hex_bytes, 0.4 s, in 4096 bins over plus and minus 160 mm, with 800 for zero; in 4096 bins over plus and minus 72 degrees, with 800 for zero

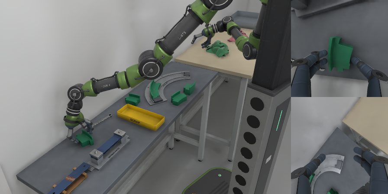R 345 677 1806, -48 80 36, 87 40 29, 70, tips 0 -44 146, 12 43 146, -12 43 146. L -324 840 1039, 18 97 17, -70 25 -67, 60, tips 0 39 145, 12 -38 147, -12 -38 147. Base. Camera 880, -1 52 86, 100 3 0

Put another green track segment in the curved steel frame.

8008008008008008007148008008008008008008008008007FF80982380080080080A800800800800800800800800800800800800
